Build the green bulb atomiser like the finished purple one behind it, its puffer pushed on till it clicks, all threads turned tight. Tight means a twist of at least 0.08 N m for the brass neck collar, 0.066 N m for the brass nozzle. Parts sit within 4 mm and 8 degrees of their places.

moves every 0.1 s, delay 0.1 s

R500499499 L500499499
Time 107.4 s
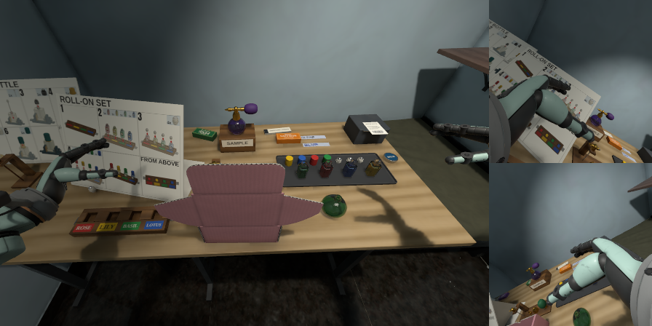C546 R587554318412525541544504590081t513490603i518589604m503590605e615600231 L427565325581514558557511418081t513510603i518411604m503411605e374589219 E507535

E489504
E464515
E432529
E407539
E401542
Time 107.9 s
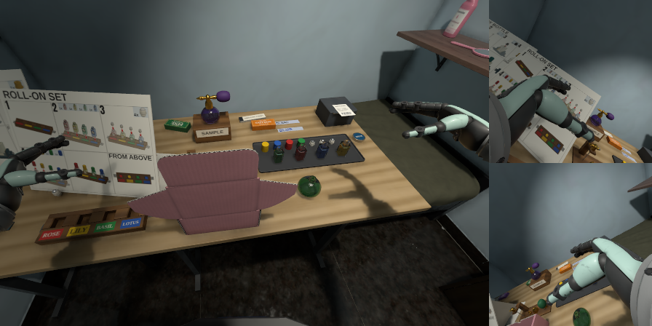C550 R571553334407525525527504596081t513490603i518589604m503590605e613598252 L412564312569514571570511429081t513510603i518411604m503411605e378587199 E496539

E416535
E447522
hold
hold
hold
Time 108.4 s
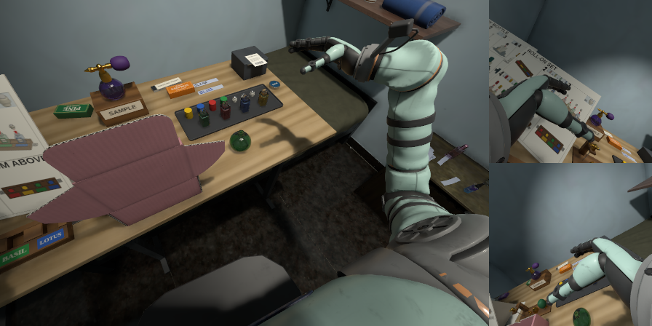C557 R532551354404525492493504600081t513490603i518589604m503590605e598596292 L389562280541514590590511457081t513510603i518411604m503411605e396585162 E476548

hold
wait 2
R500497499 L500497499
R501492498e512487496 L501493498e502501502
R501485497501500500500e522472491 L501486498e504499504
R501479497e522462490 L501478497501500500500e504493504
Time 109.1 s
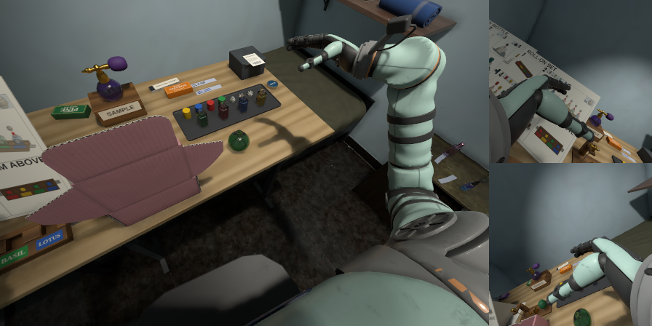C557 R531550355404525492493504600081t513490603i518589604m503590605e600595292 L389561280541514590590511458081t513510603i518411604m503411605e396587162 E476548

R502475498e520458492 L501474497e503488505
R501473498e518458494 L501473498e501486506
R500476499e513464495 L500477500e501486505
R500479500e509468495 L499479500e501485503
R500479500e508468495 L500479500e501484503
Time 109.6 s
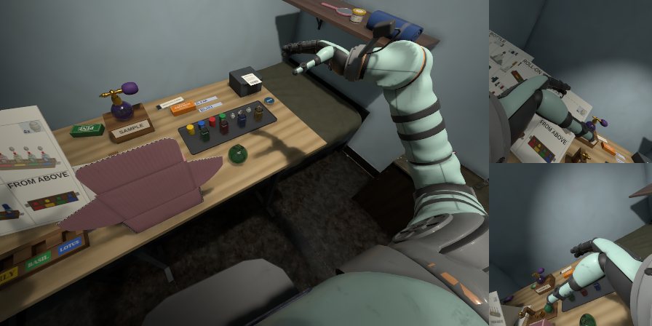C554 R528550361404525492492503600081t513490603i518589604m503590605e607587295 L386561286541513591590511458081t513510603i518411604m503411605e395594171 E476548

R500479499e508469495 L500479499e502484503
R501479499e507469496 L500479499e502484503
R501480499e507469496 L500480499e502484503
R500480500e507469496 L500480499e502484503
R500481500e507468497 L500481500e503485503
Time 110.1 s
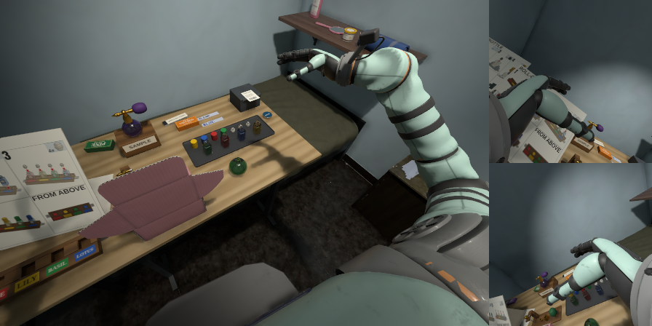C552 R525552366404525492492503600081t513490603i518589604m503590605e609582298 L384562290540513591590511458081t513510603i518411604m503411605e394597177 E476548

R500484500500500500500e507469495 L500484500e504486502
R500489500e507473495 L500489499e506488501
Re505482497 L500495499499500500500e505495501
Le501500501
hold
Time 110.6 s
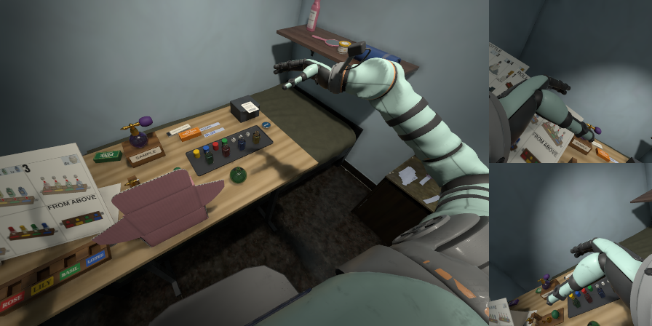C551 R524556369404525491492504600081t513490603i518589604m503590605e611576299 L382566294540514590590511458081t513510603i518411604m503411605e395600181 E476548

hold
hold
B500499501
R500498498 B500495507
B500487516
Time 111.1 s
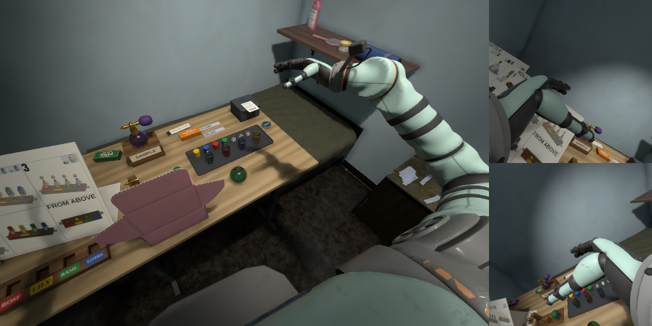C551 R524555369404525491492504600081t513490603i518589604m503590605e612576299 L383566294540514590590511458081t513510603i518411604m503411605e395600181 E476548

B501478527
B502470538
B502462548
B503455557
B504449564
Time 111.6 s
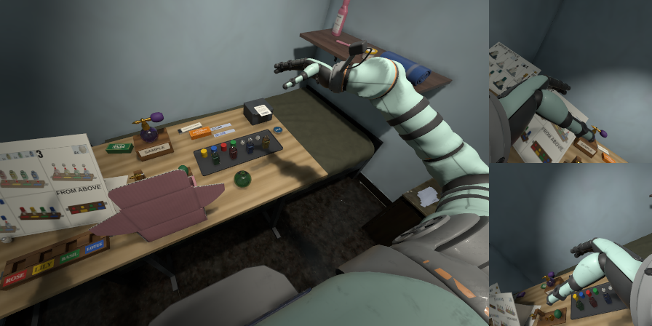C551 R524555369404525491492504600081t513490603i518589604m503590605e611576296 L383566294540514590590511458081t513510603i518411604m503411605e392600183 E476548

B504445570
B504442574
B505440576
B505439577
B505439577
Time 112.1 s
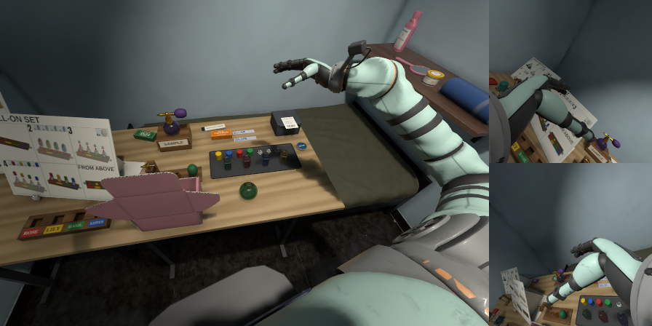C551 R524555369404525491492504600081t513490603i518589604m503590605e610576295 L382565294540514590590511458081t513510603i518411604m503411605e390600183 E476548

B505441574
B504445570
B504449565
B503455557
B502461549
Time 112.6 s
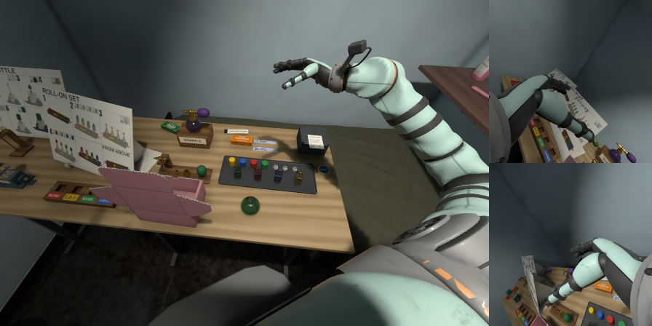C551 R523555369404525491492504600081t513490603i518589604m503590605e610576296 L382565293540514590590511458081t513510603i518411604m503411605e390600182 E476548

B502469540
B501477529
B500486518
B500494507
hold
